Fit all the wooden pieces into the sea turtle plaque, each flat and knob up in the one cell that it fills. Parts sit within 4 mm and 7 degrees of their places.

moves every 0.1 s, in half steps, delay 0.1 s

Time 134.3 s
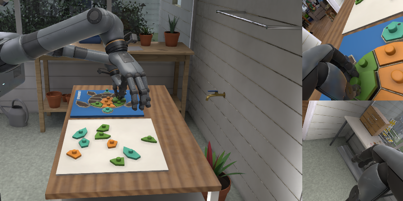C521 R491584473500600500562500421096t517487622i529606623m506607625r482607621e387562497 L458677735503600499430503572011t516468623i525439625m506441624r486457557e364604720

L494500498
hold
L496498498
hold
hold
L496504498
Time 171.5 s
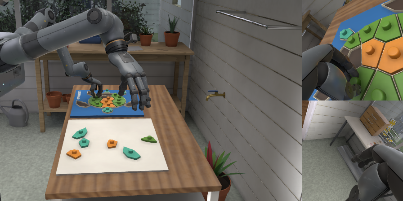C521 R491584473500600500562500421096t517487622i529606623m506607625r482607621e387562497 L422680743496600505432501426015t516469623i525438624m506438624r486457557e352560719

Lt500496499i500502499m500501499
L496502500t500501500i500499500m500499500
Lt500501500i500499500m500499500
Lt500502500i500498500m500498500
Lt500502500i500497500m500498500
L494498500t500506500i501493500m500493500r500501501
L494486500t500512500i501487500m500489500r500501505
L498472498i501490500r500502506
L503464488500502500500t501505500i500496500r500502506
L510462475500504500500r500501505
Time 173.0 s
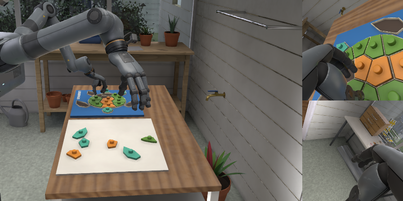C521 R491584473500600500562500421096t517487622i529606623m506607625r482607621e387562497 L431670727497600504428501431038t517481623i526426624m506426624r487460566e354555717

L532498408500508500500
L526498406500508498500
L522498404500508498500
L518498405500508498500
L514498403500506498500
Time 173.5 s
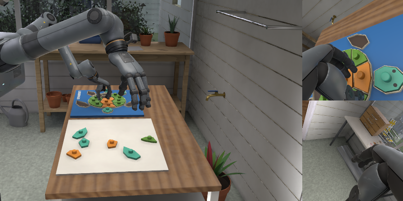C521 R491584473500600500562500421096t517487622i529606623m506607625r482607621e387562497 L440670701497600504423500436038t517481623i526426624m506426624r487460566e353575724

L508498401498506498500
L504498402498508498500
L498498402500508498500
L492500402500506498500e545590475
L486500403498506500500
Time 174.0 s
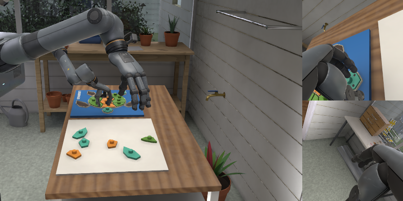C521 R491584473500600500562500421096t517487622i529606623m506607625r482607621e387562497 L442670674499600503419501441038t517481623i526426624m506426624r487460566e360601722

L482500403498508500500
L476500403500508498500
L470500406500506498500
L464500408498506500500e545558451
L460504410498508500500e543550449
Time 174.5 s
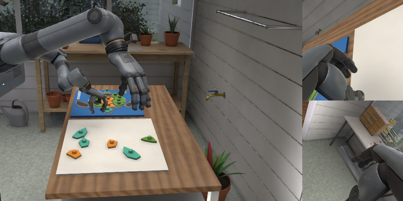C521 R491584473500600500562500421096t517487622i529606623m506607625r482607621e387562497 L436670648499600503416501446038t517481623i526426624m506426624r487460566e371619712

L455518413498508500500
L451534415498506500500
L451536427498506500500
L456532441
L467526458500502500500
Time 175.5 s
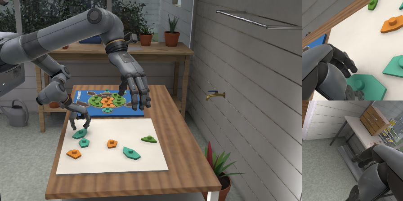C521 R491584473500600500562500421096t517487622i529606623m506607625r482607621e387562496 L421680620500600502412501452038t517481623i526426624m506426624r487460566e376635695

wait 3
L500502500
hold
L498502500
hold
hold
L498516500t500495500i500504500m500505500
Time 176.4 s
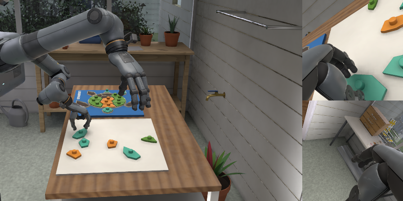C521 R491584473500600500562500421096t517487622i529606623m506607625r482607621e387562496 L421680620500600502412500452038t517481623i526426624m506426624r487460566e376635695

L498528500t500489500i499510500m500510500
L498526500t500489500i499510500m500511500
L498516500t500490500i499510500m500511500
Lt500501500i500499500m500499500
Lt500494498i500502499m500502499r500500499
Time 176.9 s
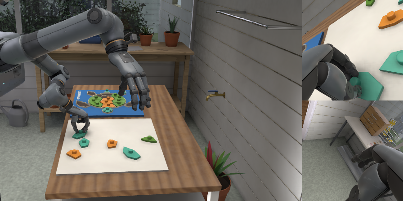C521 R491584473500600500562500421096t517487622i529606623m506607625r482607621e387562496 L421684620500600502412500452015t517470624i525437624m506438625r487460566e375636695

Lt501487496i500505498m500506497r500500497
L498500500t502482495i499509498m500509497
L498492500t502484495r500500497
L498480500i499509498m500509497r500500497
L498468500r500500497
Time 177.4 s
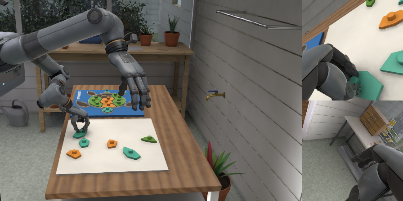C521 R491584473500600500562500421096t517487622i529606623m506607625r482607621e387562496 L421682620500600502412500452011t517466623i525438624m506439624r487460562e375636695

L498464500r500500497
L498476500t501484495r500500497
L498492500e512494497
hold
Lr500499499
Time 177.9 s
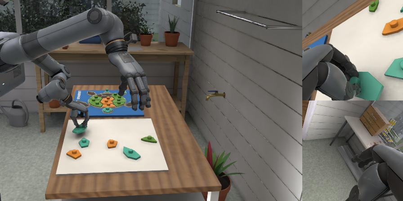C521 R491584473500600500562500421096t517487622i529606623m506607625r482607621e387562496 L421677620500600502412500452011t517467623i525438624m506439624r487460558e377634695

L498500502
L507488516500502500500
L516478535r500499499
L528478558500504498500
L539482576500506498500e484440563
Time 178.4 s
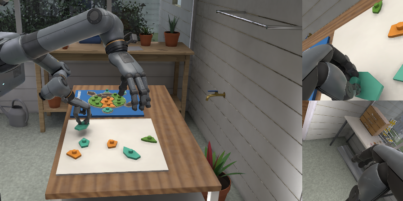C521 R491584473500600500562500421096t517487622i529606623m506607625r482607621e387562496 L424674625500600501412500453011t517467623i525438624m506439624r487458557e376632699

L545490587500506498500e480428565
L550498593500506498500e472424560
L552500595502506498500e471426550
L552502597502506500500e474428540
L552502597500506500500e476432532
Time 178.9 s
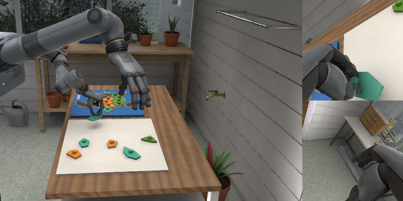C521 R491584473500600500562500421096t517487622i529606623m506607625r482607621e387562497 L438672650501600502409501459011t517467623i525438624m506439624r487458557e368612716

L550502597500506498500e479438523
L550502597500506498500e487446515
L550502597500506498500e493456508
L550502597502506498500e498466504
L550504597502506498500
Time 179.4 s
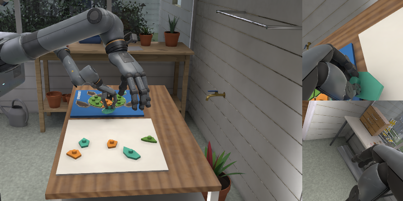C521 R491584473500600500562500421096t517487622i529606623m506607625r482607621e387562497 L453672680501600502406502465011t517467623i525438624m506439624r487458557e360591723

L552502595500506498500
L550502597500506498500
L550502597500506498500
L550502595500504498500
L552502595500504498500
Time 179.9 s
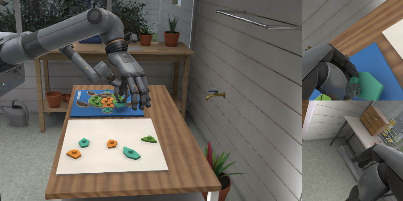C521 R491584473500600500562500421096t517487622i529606623m506607625r482607621e387562497 L468672707502600502405503470011t517467623i525438624m506439624r487458557e361588723

L550504593502506498500
L541508580502506498500
L532514562
L518524539
L509528521
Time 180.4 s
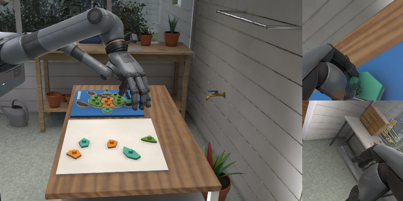C521 R491584473500600500562500421096t517487622i529606623m506607625r482607621e387562497 L479675727503600502404504473011t517467623i525438624m506439624r487458557e367594721

L502520508
L498506500t503484495i499509497m500509496r500499500
hold
hold
hold
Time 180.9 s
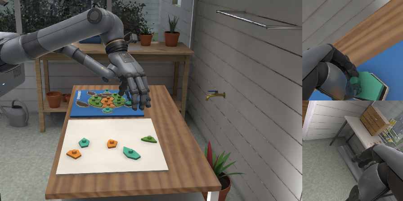C521 R491584473500600500562500421096t517487622i529606623m506607625r482607621e387562497 L479677728503600502404504473011t518467623i525438624m506439624r486457557e368596720

hold
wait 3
L494502498500504500500
L494506498
L496510500500502500500
L496512498t501484495
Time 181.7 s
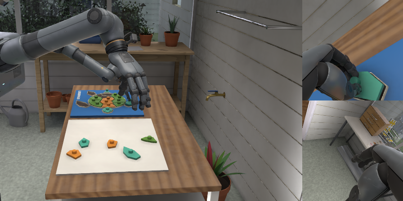C521 R491584473500600500562500421096t517487622i529606623m506607625r482607621e387562497 L479678728503600502403504475011t518467623i525438624m506439624r486457557e368597720

L496512498
L496510500
L496506500
hold
hold
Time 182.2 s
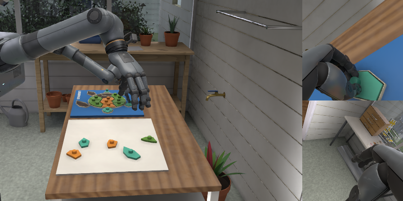C521 R491584473500600500562500421096t517487622i529606623m506607625r482607621e387562497 L479680728503600502403503475012t517467623i525438624m506439624r486457557e368598720

Lt501488496i500507498m500506497
L498500500t500496499i500502499m500502499
Lt500501500i500499500m500499500
Lt500501500i500499500m500499500
L496500498t500502500i500498500m500498500
L496498498t500502500i500498500m500498500
L496486498t500506500i501494500m500494500r500501501
L496472498t500511500i501490500m500489500r500501505
L491464489500502500500i501492500m500491500r500502506
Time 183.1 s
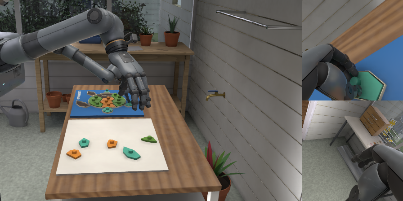C521 R491584473500600500562500421096t517487622i529606623m506607625r482607621e387562497 L479678728503600502403504475023t517472623i525432625m506433625r487458557e368596720

L486464473r500502506
L479468453500504500500r500501505
L472474436500506500500e496482504
L467486420500506500500r500500502e498490502
L464494408500506500500e498500500
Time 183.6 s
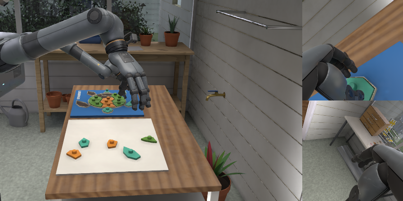C521 R491584473500600500562500421096t517487622i529606623m506607625r482607621e387563497 L475670716503600502402504479038t517480623i526426625m506426625r487460566e364589722

L462498406500506500500
L460500406498506500500
L462500404498506500500
L464498404500506502500
L462500406500506502500
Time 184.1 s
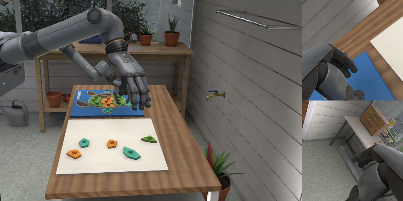C521 R491584473500600500562500421096t517487622i529606623m506607625r482607621e387562497 L466670690503600502401503485038t517480623i526426625m506426625r487460566e362590723

L462500406500506500500
L462500406500506500500
L462500404498506500500e529544484
L462500404498506502500
L464498406500506502500
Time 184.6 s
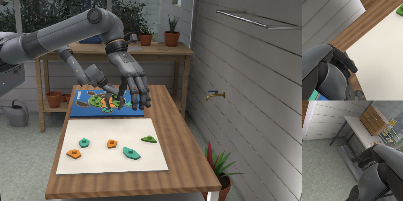C521 R491584473500600500562500421096t517487622i529606623m506607625r482607621e387562497 L457670666502600502401503489038t517480623i526426625m506426625r487460566e365596721

L464498406500506500500
L464500406500506500500
L464500406500506500500
L462500406500506500500e545554455
L462500404498506500500
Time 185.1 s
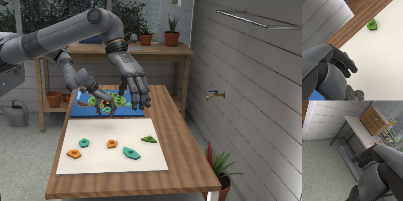C521 R491584473500600500562500421096t517487622i529606623m506607625r482607621e387562497 L449670640502600502400502495038t517480623i526426625m506426625r487460566e372611714

L464500404498506502500
L464500406500506502500
L464500406500506500500
L464502406500506500500e546538427
L462500406500506502500
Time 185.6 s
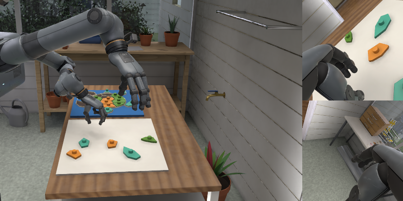C521 R491584473500600500562500421096t517487622i529606623m506607625r482607621e387562497 L439670611501600501400501501038t517480623i526426625m506426625r487460566e386627695

L464500406500506502500
L464504404500506500500
L464520404500506500500e527524416
L464534408500506500500e519522419
L467536418498506500500e512520427
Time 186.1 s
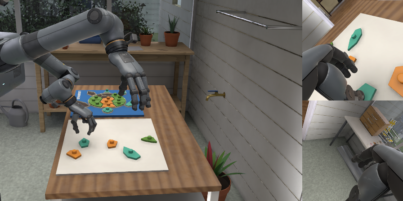C521 R491584473500600500562500421096t517487622i529606623m506607625r482607621e387562496 L430672584500600502400500507038t517480623i526426625m506426625r487460566e393635673

L472532432498504500500e506516438
L479526451e501510454
L486520467
L493512484
L496506496500502500500
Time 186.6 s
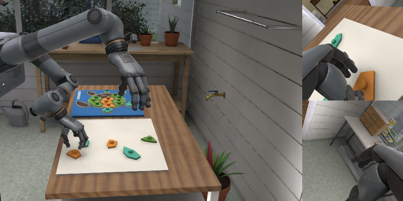C521 R491584473500600500562500421096t517487622i529606623m506607625r482607621e387562497 L425680569500600502400500509038t517480623i526426625m506426625r487460566e394638661

hold
hold
hold
hold
L500514500t500495500i500505500m500506500
L500528500t500490500i499511500m500511500
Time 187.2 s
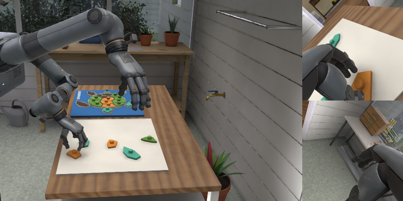C521 R491584473500600500562500421096t517487622i529606623m506607625r482607621e387562497 L424680569500600502400500510037t517480623i526426625m506426625r487460566e393638662

L498526500t500489500i499512500m500512500
L498516500t500490500i499511500m500511500
Lt500492500i499505500m500506500
Lt500502500i500501500m500501500
Lt501495498i500503499m500503498r500500499
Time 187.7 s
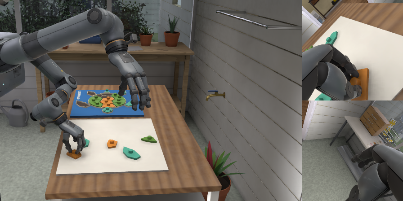C521 R491584473500600500562500421096t517487622i529606623m506607625r482607621e387562497 L425684569500600502400500510014t517470624i525439625m506439626r487460566e393639662

L498502502t501487495i499507497m500507496r500500497
L498492502t502482494i499509497m500508496
L498480500r500500497
L498468500t502482494i499510497m500509496r500500497
L498464500r500500497
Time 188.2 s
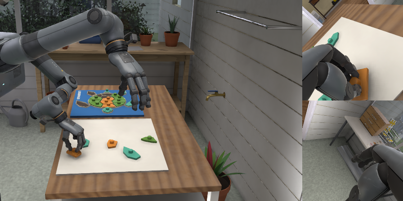C521 R491584473500600500562500421096t517487622i529606623m506607625r482607621e387562497 L425680569500600502400500510011t517468623i525440625m506440624r487460562e393639662

L498476500r500500497
L498492500
Lr500499497e508492502
hold
hold
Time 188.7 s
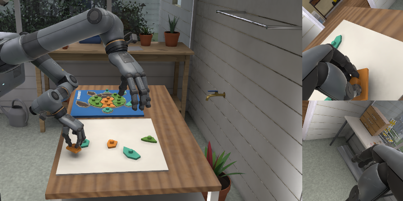C521 R491584473500600500562500421096t517487622i529606623m506607625r482607621e387562497 L425677569500600502400500510011t517468623i525440625m506440624r487459558e394638662

Lr500499499
hold
L502494508500498500500
L509482523500492500500
L521476547500488500500
L532478568500486500500
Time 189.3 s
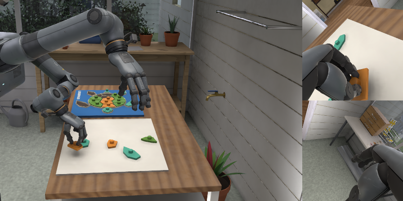C521 R491584473500600500562500421096t517487622i529606623m506607625r482607621e387562497 L427674574500600502400500505011t517468623i525440625m506440624r487458557e394637665

L539486584500484498500e496484562
L542494592500484498500e490480571
L542500596500484500500e482480573
L538502600500484500500e478480571
L534502600500484498500e476478570
